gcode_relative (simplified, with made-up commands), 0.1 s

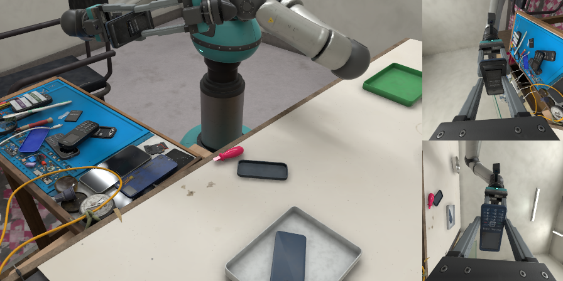R 390 60 297, -11 97 21, 3 -21 98, 55. L 391 91 308, 56 -80 -20, -4 22 -98, 42. Camera 912 733 606, -60 -52 -61, -65 76 0

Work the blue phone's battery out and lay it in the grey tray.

T1 G91 G1 X0.3 Y-0.3 Z0.8 A-0.9 B-0.3 C0.2 S45.5
T2 G91 G1 X0.3 Y2.1 Z-0.3 A-1.6 B1.6 C-0.2 S36.9
